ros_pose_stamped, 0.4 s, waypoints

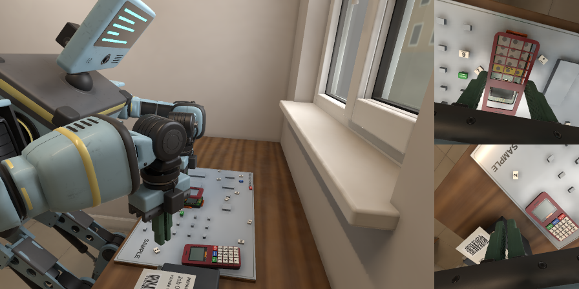R 478 -289 114, 0 0 -100, 52 86 0, 6. L 448 -9 60, 0 0 -100, 2 100 0, 58. Base. Camera 613 -682 460, -8 94 -34, 99 10 4
right_pose: {position: {x: 0.4775, y: -0.2885, z: 0.1143}, orientation: {x: -0.268, y: -0.963, z: 0.001, w: 0.001}}
right_gripper: {position: 0.0055}
left_pose: {position: {x: 0.4482, y: -0.0094, z: 0.0598}, orientation: {x: -0.012, y: -1.000, z: 0.002, w: 0.001}}
left_gripper: {position: 0.0581}
base: {forward: 0.0000, left: 0.0000, turn_left: 0.000}

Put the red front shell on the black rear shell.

right_pose: {position: {x: 0.4775, y: -0.2886, z: 0.1142}, orientation: {x: -0.268, y: -0.963, z: 0.001, w: 0.001}}
right_gripper: {position: 0.0078}
left_pose: {position: {x: 0.4490, y: -0.0082, z: 0.0352}, orientation: {x: -0.009, y: -1.000, z: -0.001, w: 0.002}}
left_gripper: {position: 0.0475}
base: {forward: 0.0000, left: -0.0002, turn_left: 0.000}
